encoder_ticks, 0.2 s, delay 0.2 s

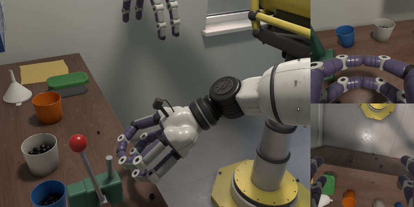R joints 117 32 -94 97 114 -97 -31, 649 -186 1127, 0 0 -100, -10 99 0, 202, tips 29 -117 235, 29 116 235, -29 116 235, -29 -116 235. L joints 101 39 -118 104 -151 38 -6, 933 183 882, 78 -30 -54, -36 -93 0, 0, tips 29 13 210, 29 -10 210, -29 -12 211, -29 11 211. Torso joints 565. Camera 1163 770 1468, -42 -74 -53, -87 49 0
3384,2414,974,3148,3348,942,1699,202,29,-117,235,29,116,235,-29,116,235,-29,-116,235,3195,2493,705,3231,326,2476,1984,0,29,13,210,29,-10,210,-29,-12,211,-29,11,211,565

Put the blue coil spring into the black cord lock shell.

3384,2413,974,3146,3348,940,1699,202,29,-117,235,29,116,235,-29,116,235,-29,-116,235,3049,2574,853,3262,182,2467,1955,0,29,12,209,29,-7,209,-29,-8,209,-29,6,209,565
